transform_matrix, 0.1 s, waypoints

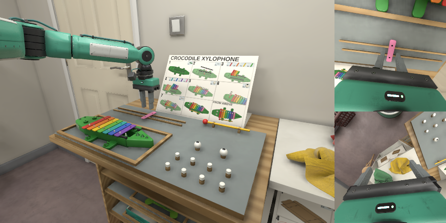R 577 -153 281, 0 0 -100, 10 100 0, 110. L 616 524 76, 0 0 -100, -25 97 0, 32. Base. Camera 197 -109 336, 60 71 -36, 76 -65 -4
right matrix: -0.995 0.099 -0.002 0.577 0.099 0.995 -0.001 -0.153 0.001 -0.001 -1.000 0.281; gripper: 0.110
left matrix: -0.968 -0.249 -0.002 0.616 -0.249 0.968 -0.002 0.524 0.003 -0.001 -1.000 0.076; gripper: 0.032
base: 0.000 0.000 0.000

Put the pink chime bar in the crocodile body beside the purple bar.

right matrix: -0.996 0.092 -0.003 0.577 0.092 0.996 -0.003 -0.154 0.002 -0.003 -1.000 0.281
left matrix: -0.970 -0.245 0.003 0.623 -0.245 0.970 0.004 0.528 -0.004 0.003 -1.000 0.066
base: 0.000 0.000 -0.001
